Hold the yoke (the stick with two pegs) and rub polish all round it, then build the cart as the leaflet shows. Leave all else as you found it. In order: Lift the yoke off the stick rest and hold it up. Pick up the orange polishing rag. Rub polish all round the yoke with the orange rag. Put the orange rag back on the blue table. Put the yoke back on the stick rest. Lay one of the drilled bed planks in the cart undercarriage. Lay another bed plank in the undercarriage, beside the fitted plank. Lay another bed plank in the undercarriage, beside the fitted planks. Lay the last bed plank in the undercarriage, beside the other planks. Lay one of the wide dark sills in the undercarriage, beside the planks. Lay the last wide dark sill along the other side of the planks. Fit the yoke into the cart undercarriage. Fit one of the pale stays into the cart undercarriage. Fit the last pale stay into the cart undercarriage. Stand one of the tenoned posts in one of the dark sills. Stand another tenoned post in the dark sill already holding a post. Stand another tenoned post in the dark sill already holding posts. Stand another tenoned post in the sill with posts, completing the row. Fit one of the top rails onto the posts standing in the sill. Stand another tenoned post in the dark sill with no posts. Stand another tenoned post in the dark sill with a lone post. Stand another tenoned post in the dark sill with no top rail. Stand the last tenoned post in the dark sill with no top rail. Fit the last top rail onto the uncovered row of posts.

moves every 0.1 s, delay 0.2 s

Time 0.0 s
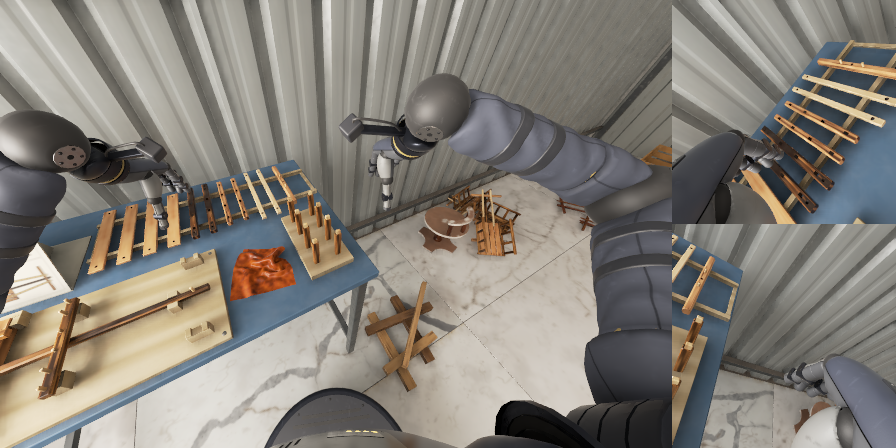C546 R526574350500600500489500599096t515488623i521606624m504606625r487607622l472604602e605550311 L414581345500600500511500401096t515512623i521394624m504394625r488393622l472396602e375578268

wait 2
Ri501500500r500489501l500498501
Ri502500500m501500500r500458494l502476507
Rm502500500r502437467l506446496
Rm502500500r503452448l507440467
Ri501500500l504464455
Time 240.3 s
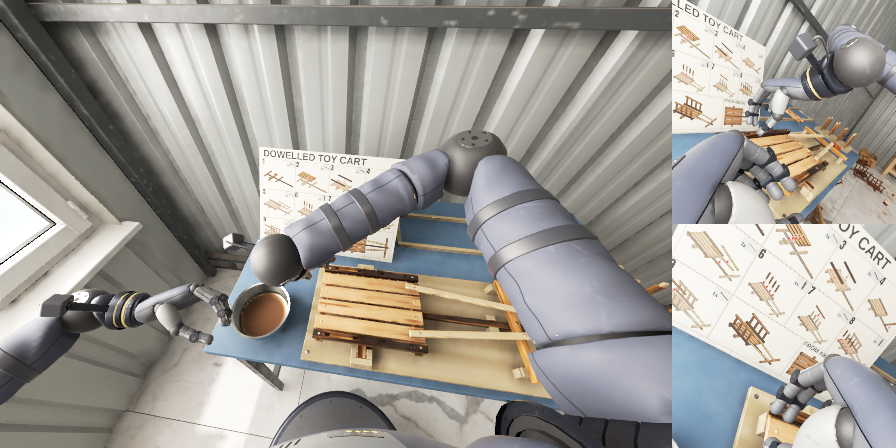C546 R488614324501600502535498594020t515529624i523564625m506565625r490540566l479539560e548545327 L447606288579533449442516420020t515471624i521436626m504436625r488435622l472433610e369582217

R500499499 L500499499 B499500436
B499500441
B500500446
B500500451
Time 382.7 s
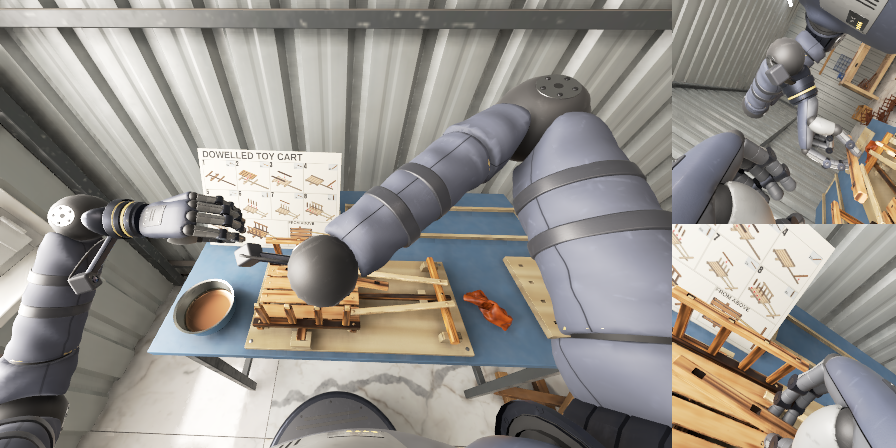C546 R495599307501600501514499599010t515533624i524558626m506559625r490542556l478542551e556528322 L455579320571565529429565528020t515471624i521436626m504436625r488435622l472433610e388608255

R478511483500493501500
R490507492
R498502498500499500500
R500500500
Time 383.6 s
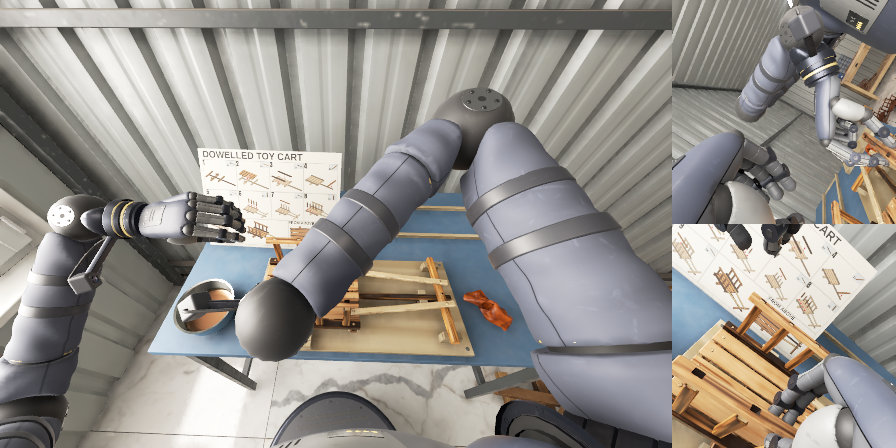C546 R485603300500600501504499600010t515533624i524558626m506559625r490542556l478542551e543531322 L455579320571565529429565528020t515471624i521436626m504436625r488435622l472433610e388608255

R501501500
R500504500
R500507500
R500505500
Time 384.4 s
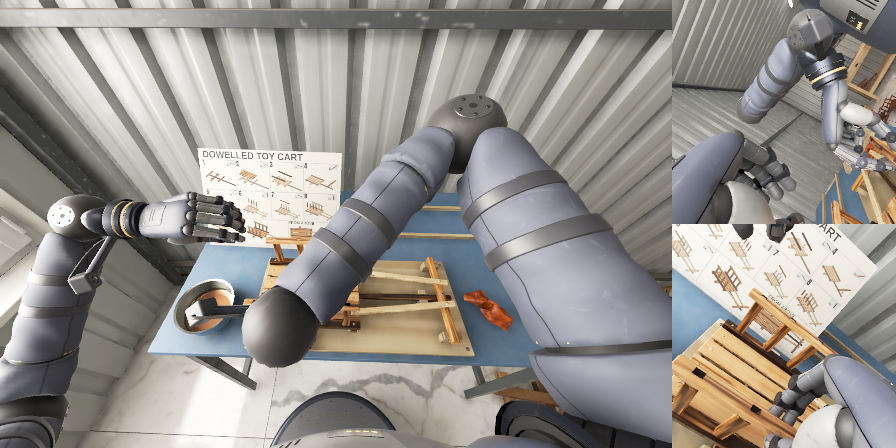C546 R485606300499600502505498600010t515533624i523558626m506558625r490543556l478542551e542533322 L455579320571565529429565528020t515471624i521436626m504436625r488435622l472433610e388608255

R500505500
Rt501509497i499495498m500496498
Rt500503499i500498499m500499499
Rt500499500i500501500m500501500
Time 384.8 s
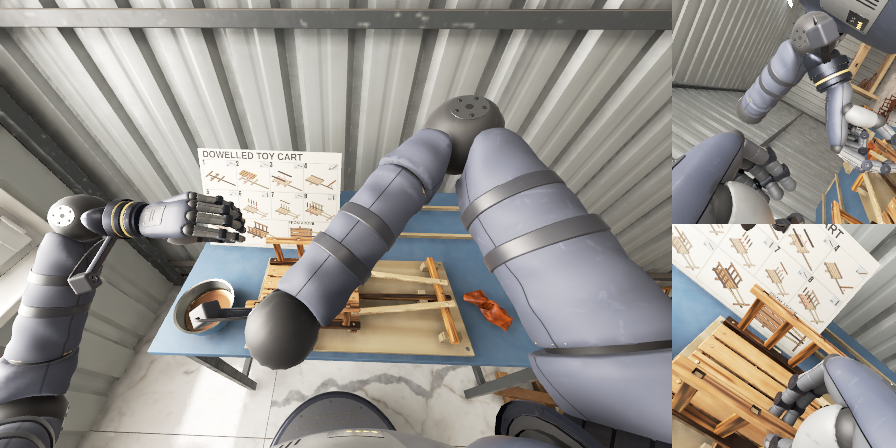C546 R485608300500600502505498600011t515533624i523558625m506558625r490543556l478542551e542533322 L455579320571565529429565528020t515471624i521436626m504436625r488435622l472433610e388608255

Rt500498500i500502500m500502500
Rt500497500i500503500m500503500
Rt500496500i500504500m500504500
Ri500507500m500506500r500498503l500499504
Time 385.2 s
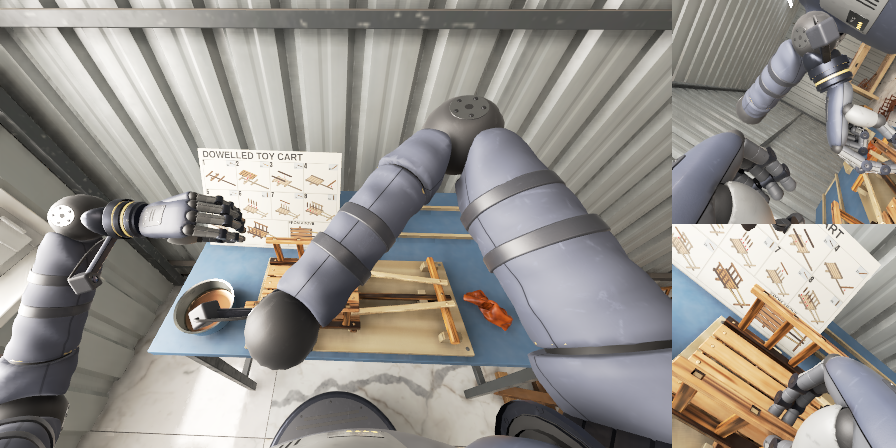C546 R485608300499600502505498600015t515530624i524560625m506560625r490543556l478542551e542533322 L455579320571565529429565528020t515471624i521436626m504436625r488435622l472433610e388608255

Rr500499503l500499503
Ri500503500r500498506l501498506
Rr500500504l501500503
R500499500r500500504l500500503 L499499499t500504500i500496500m500496500r500496500l500496500
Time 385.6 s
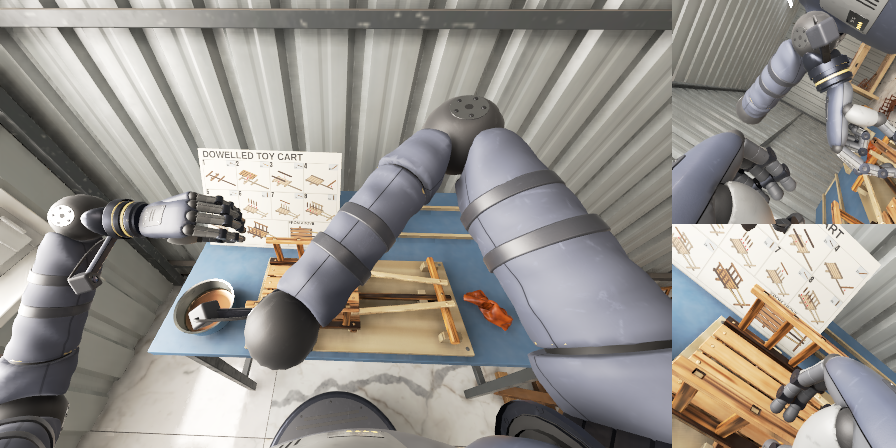C546 R485608300499600502505498600025t515527624i524567625m506566625r490542559l478540554e542533322 L455579320571565529429565528020t515471624i521436626m504436625r488435622l472433610e388608255

R500492500r500500502l500500502 L492491495t500513500i500488500m500488500r500488500l501488500
R500482501t500496500i500504500m500504500r500500502 L484484491t500514500i500486500m500487500r500487500l501487500
R501470504t500488500i500512500m500513500 L480480488m500490500r500490500l500491499
R501462508r500499501l501500501e517475495 L479480488
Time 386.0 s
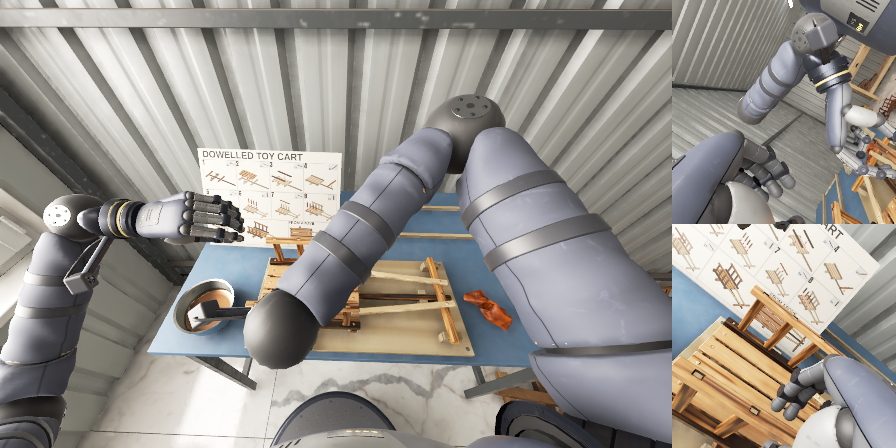C546 R485604300499600502505498600027t515526624i524568625m506568625r490541564l478540558e543531322 L451575318571565529429565528041t515481624i521425626m504425625r488425622l473422610e386606254

R501459512t500492500r500499501e519463489 L481481489l500498500
R501460514m500502500e520465487 L484484491
R500467512i500501500r500500501e518478491 L491490495
R500476509
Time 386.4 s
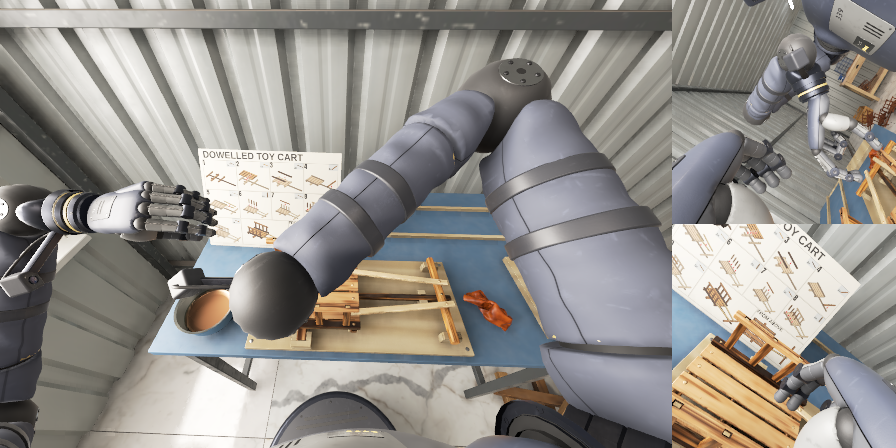C546 R485589304499600502505498600049t515515624i524578625m506579625r490540565l479540559e551518318 L443568314571565529429565528050t515485624i521421626m504421626r488420622l472418609e382602251

R501487506
hold
R500500500
L500500499
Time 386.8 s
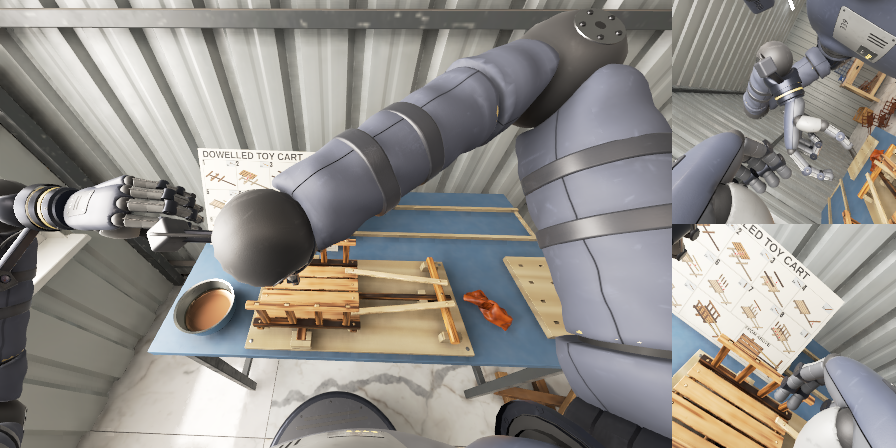C546 R486580307499600502505498600050t515514624i524579625m506579625r490541566l479540559e555515317 L442566313571565529429565528050t515485624i521421626m504421626r488420622l473418609e381602251

hold
R500500500
hold
hold
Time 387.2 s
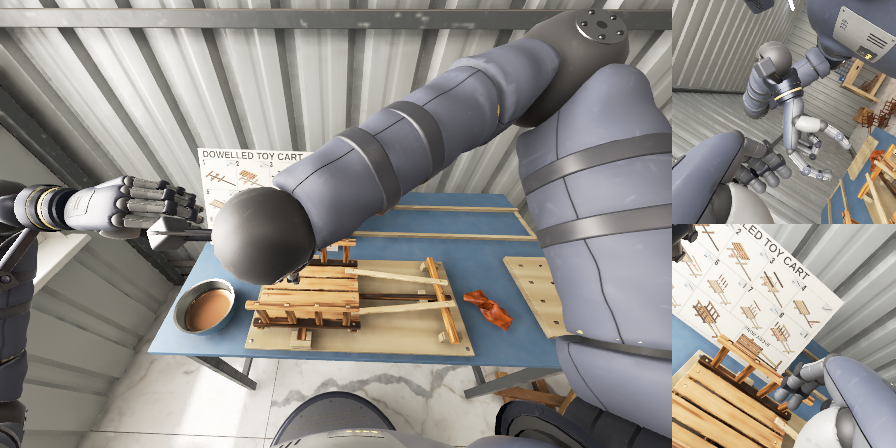C546 R486580307499600502505498600050t515514624i524579625m506579625r490541566l479540559e555515317 L442566313571565529429565528050t515485624i521421626m504421626r488420622l473418609e382602251

hold
hold
hold
hold
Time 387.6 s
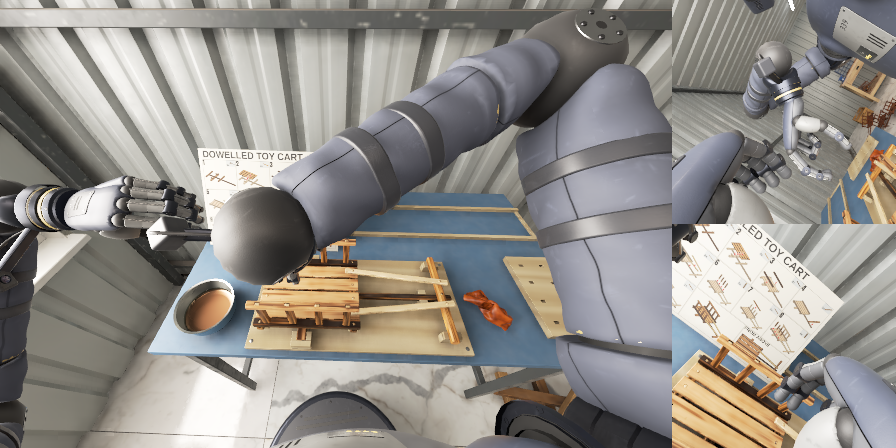C546 R486580307499600502505498600050t515514624i524579625m506579625r490541566l479540559e555515317 L442566313571565529429565528050t515485624i521421626m504421626r488420622l473418609e382602251

hold
hold
hold
hold
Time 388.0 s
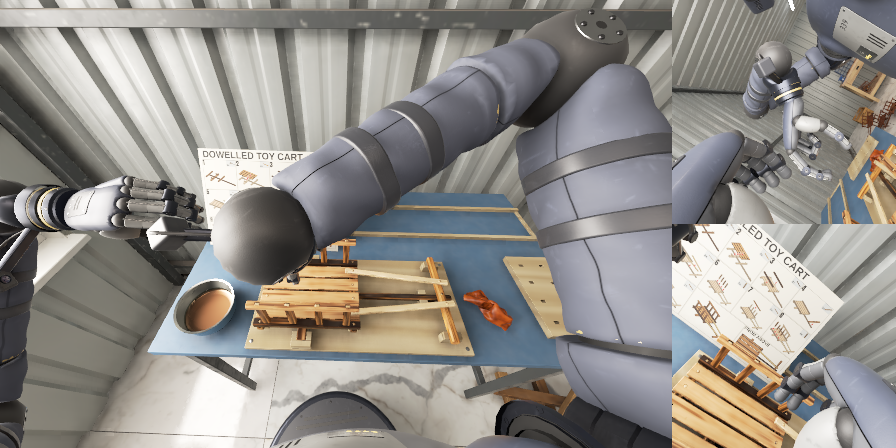C546 R486580307499600502505498600050t515514624i524579625m506579625r490541566l479540559e555515317 L442566313571565529429565528050t515485624i521421626m504421626r488420622l473418609e382602251

done
